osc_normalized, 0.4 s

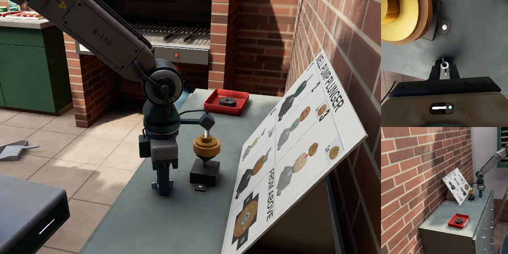R 431 197 13, 0 0 -100, 46 -89 0, 20. Camera 656 -344 432, -27 86 -44, 95 30 2

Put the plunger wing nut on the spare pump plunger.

[0.001, 0.000, 0.317, 0.000, 0.000, 0.000, 1.00]
